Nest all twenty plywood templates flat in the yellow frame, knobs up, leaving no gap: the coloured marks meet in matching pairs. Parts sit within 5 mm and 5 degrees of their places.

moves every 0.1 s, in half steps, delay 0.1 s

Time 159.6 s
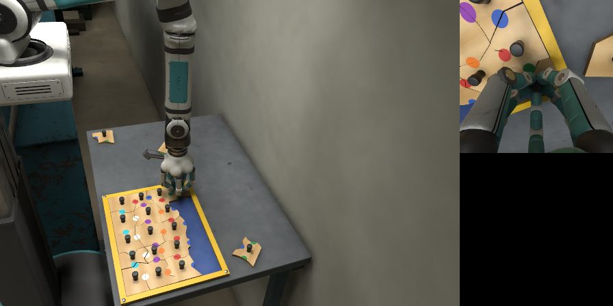C539 R475720477500600500587500549014t500485646i514496646m508512646r491512645l486495646e467556476

R498478500t500495500i505498500m503504500r497504500l495498500
R496460502t500494500i505498500m504505500r496505500l494498500
R483456511500504500500i505498501r497504501l495498501
R466464526500508500500t500498501
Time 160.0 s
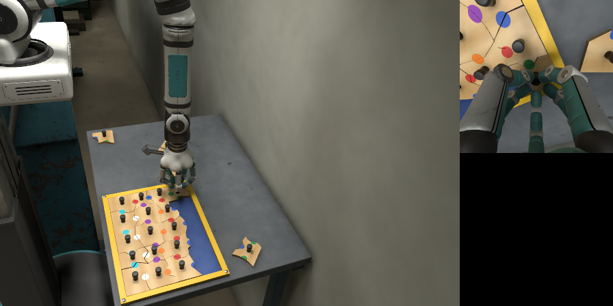C539 R475714478500600500587500549023t500480646i518494645m511516646r488516645l481494645e465551476

R442476550500512500500t500499501m501501501
R423486569500516500500
R410492580500520500500
R404496583502522500500
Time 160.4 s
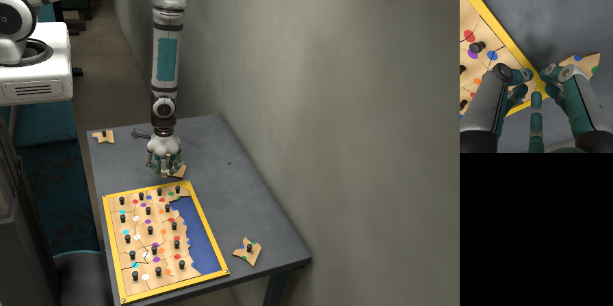C539 R461710490500600499592500540027t500479647i520493646m513518647r487517646l480493646e461546487

R402500583502522500500
R402500583502522500500
R404500583502522500500
R404498583502520502500
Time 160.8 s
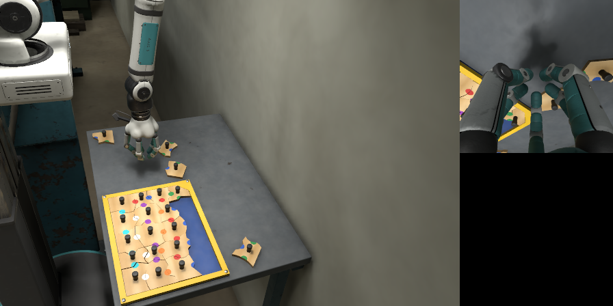C539 R440710508501600499597499523027t500479647i520493646m513518647r487517646l480493646e449546511

R402498581502520502500
R404500583502522500500
R404500583502522500500
R406500583502520502500
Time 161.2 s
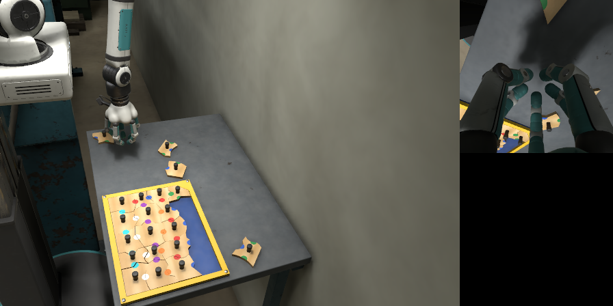C539 R419710527501600499600499508027t500479647i520493646m513518647r487517646l480493646e426546533

R408500580502520502500
R416500574502520502500
R436502558502514502500
R457504537502510502500
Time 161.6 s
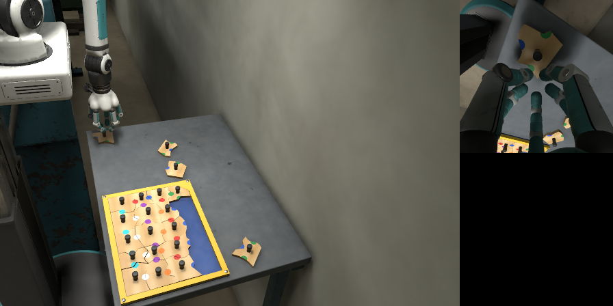C539 R400710544500600500600499493027t500479647i520493646m513518647r487517646l480493646e402546543

R481502519
R496500506
R500500500500500500500
hold
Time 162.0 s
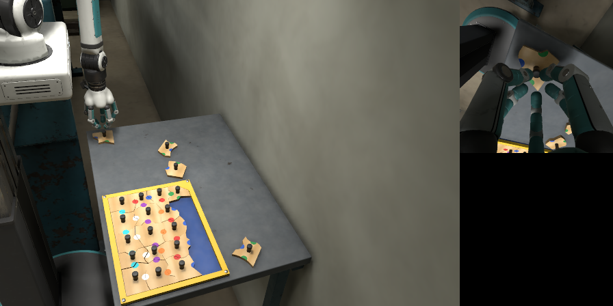C539 R396711547500600500599500490027t500479647i520493646m513518647r487517646l480493646e396546545

R500498498
hold
R500500498
R500514498
R500530498
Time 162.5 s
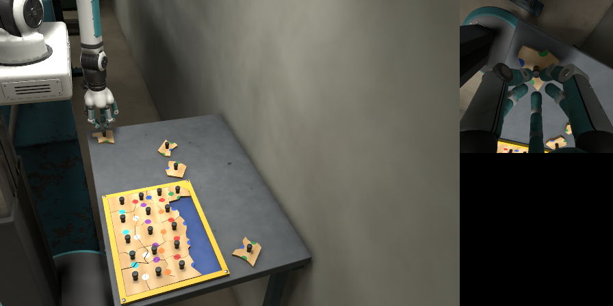C539 R396711548500600500599500490027t500479647i520493646m513518647r487517646l480493646e396547545

R498536498
R500532498t500502500i499500501m499498500l500500501
R500524496t500505500i496501501m497495500r503496501l504502501
R500514498t500505500i495502500r505494500l505502500
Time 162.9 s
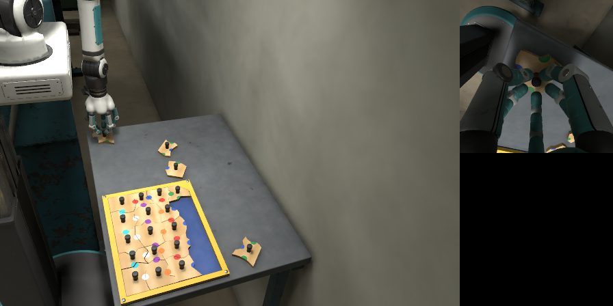C539 R396718548500600500599500490027t500479647i520493647m513517647r487517646l480493646e396554547

Rt500505500i494502500m496495500r503496500l506502500
Rt500505500i494502500m496495500r504495500l506502500
Rt500502499i497501498m498497498r502497498l503501498
R498494498t500506496i491503494m494492494r506491494l509503494
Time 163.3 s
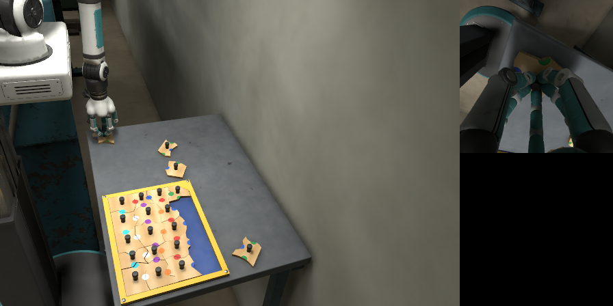C539 R396720548500600500599500490014t500485647i514495647m509512647r491513647l485495647e396556548

R498478498t500511493i486505490m491487490r509487490l515505490
R502458494t500512493i484505490m490487490r510486490l516505490
R515444483t500512493i484506490m489486489r510485489l517505490
R530444468t500510495i487504493m491489492r508488492l513504493
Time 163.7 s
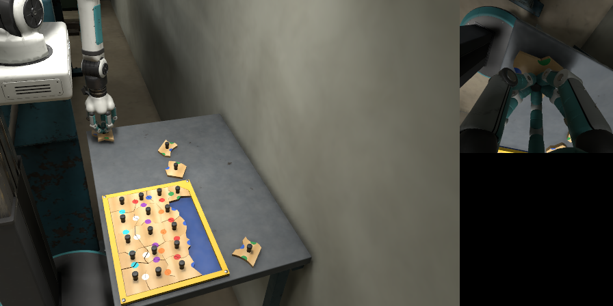C539 R396716547500600500599500490010t500487646i512496645m508510646r492511646l487496645e396551546

R554460446500498500500l513504492
R576480425
R586492414
R591496408t500511493i485505490m490487490r510486490l516505490
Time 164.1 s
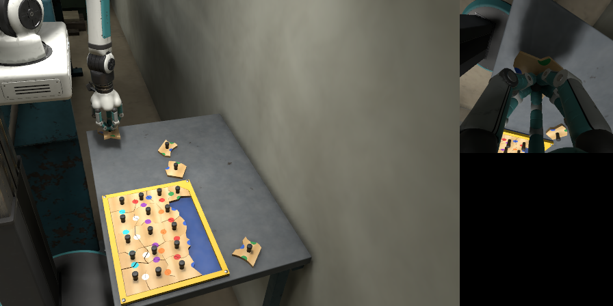C539 R407707537500600500600500491010t500487646i512496646m508510646r492511646l487496646e409543540

R591498406500498498500t500513492i483506489m489485488r511484488l518506489
R591500406t500514491i481506487m487483487r512483487l519506487
R591500408
R591500408498498500500
